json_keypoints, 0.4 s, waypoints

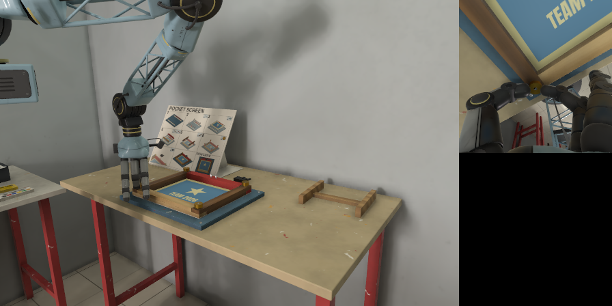R 429 152 50, 0 -1 -100, -29 -96 1, 17, tips 0 -21 157, 30 107 170, 0 19 160, -30 105 172. Camera 169 -948 433, 48 84 -25, 86 -50 -2
{"arm": {"points": [429.2, 152.2, 169.9, 434.5, 169.2, 49.8, 423.8, 133.8, 50.0], "thumb": [0.0, -21.3, 157.5], "index": [30.3, 107.5, 170.2], "middle": [0.0, 18.9, 160.1], "ring": [-30.3, 105.4, 171.7]}}

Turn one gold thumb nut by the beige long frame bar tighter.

{"arm": {"points": [428.8, 152.9, 169.7, 435.7, 160.3, 49.6, 422.7, 142.8, 49.8], "thumb": [0.0, -4.7, 147.9], "index": [30.3, 98.5, 175.1], "middle": [0.0, -9.7, 142.3], "ring": [-30.3, 101.8, 173.6]}}
